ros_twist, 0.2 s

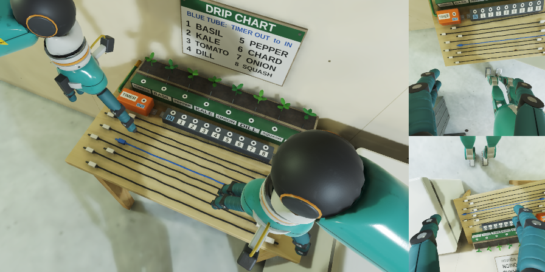R 366 -46 1120, 2 0 -100, 0 100 0, 126, tips 0 -75 146, 12 74 147, -12 74 147. L 401 325 1098, 2 0 -100, 0 -100 0, 126, tips 0 75 145, 12 -74 147, -12 -74 147. Base. Camera 239 -5 1567, 42 23 -88, 53 -84 3

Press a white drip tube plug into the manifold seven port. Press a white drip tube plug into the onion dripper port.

right_twist: {linear: {x: 0.010, y: -0.001, z: -0.009}, angular: {x: 0.00, y: 0.08, z: 0.00}}
right_gripper: {position: 0.126}
right_thumb: {thumb_x: 0.000, thumb_y: 0.000, thumb_z: 0.000}
right_index: {index_x: 0.000, index_y: 0.000, index_z: 0.000}
right_middle: {middle_x: 0.000, middle_y: 0.000, middle_z: 0.000}
left_twist: {linear: {x: 0.006, y: 0.000, z: -0.011}, angular: {x: 0.00, y: 0.06, z: 0.00}}
left_gripper: {position: 0.126}
left_thumb: {thumb_x: 0.000, thumb_y: 0.000, thumb_z: 0.000}
left_index: {index_x: 0.000, index_y: 0.000, index_z: 0.000}
left_middle: {middle_x: 0.000, middle_y: 0.000, middle_z: 0.000}
cmd_vel: {linear: {x: 0.000, y: 0.000}, angular: {z: 0.00}}
